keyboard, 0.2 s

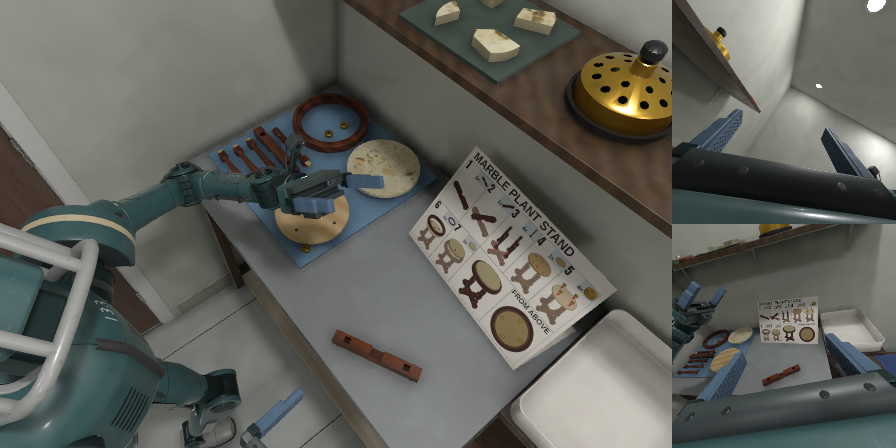R -13 631 111, 64 29 71, 74 -1 -67, 110. L 23 586 451, 72 -52 -45, -67 -35 -65, 110. Base. Camera 1073, -1 83 56, 100 1 0

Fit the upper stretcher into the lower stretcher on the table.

L> d31 f58 w50 i1 q12 j14
